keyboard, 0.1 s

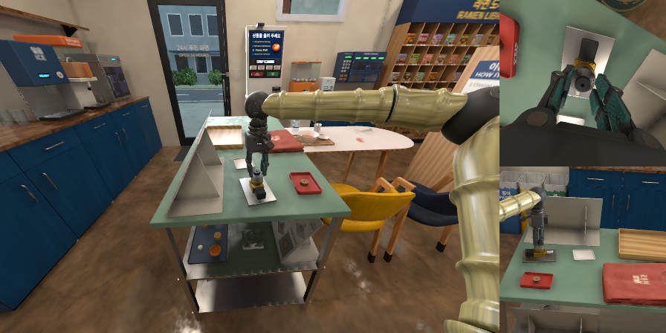R 27 335 538, 0 100 1, -98 0 -19, 39. Camera 442, 0 51 86, 100 0 0

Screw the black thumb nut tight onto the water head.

> w1
